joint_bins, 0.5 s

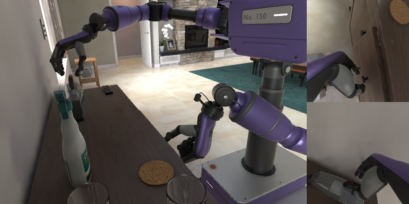R joints 111 45 -112 75 -98 35 -135, 1059 -419 974, 20 22 -96, 98 -4 19, 51, tips 27 43 217, 36 119 219, 7 120 219, -22 120 213, -48 124 191. L joints 15 7 -31 119 4 -93 150, 696 67 671, 59 -65 -48, 1 -59 81, 30, tips 26 -43 217, 27 -122 219, 11 -76 130, -17 -70 116, -37 -68 104. Torso joints 364. Camera 1015 728 1192, -33 -87 -37, -93 37 -5

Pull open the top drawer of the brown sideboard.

118 126 126 125 119 118 134 59 127 131 128 128 122 128 128 122 128 128 122 128 128 122 128 136 124 128 111 130 136 127 35 128 124 129 128 131 129 128 128 128 128 128 128 128 128 128 129
